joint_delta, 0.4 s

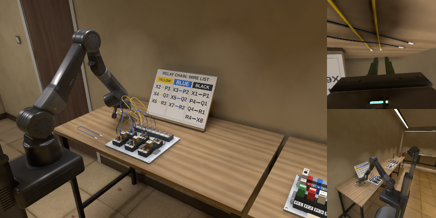R joints 2 54 90 136 24 30, 688 90 52, 78 26 -57, -31 95 0, 19. Torso joints 473. Base. Camera -372 -1022 677, 73 56 -39, 59 -80 -5

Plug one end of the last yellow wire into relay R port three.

R493551455516496486499 B500500500
